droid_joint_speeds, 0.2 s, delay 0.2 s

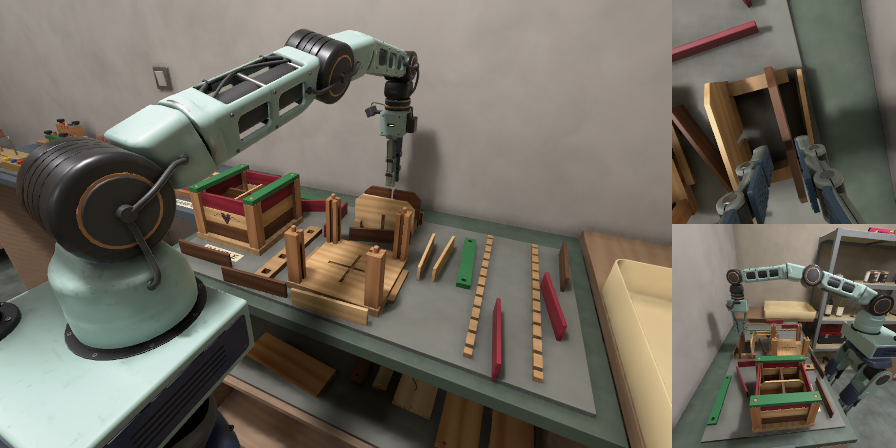R joints 11 69 16 30 -15 80 -94, 733 -87 159, 3 0 -100, 100 1 3, 26. Torso joints 417. Base. Camera -141 -348 496, 78 40 -48, 45 -90 -1

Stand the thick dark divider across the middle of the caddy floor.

[0.00, -0.01, 0.00, 0.02, 0.00, -0.01, 0.00, 0.81, 0.000, 0.000, 0.000, 0.00]
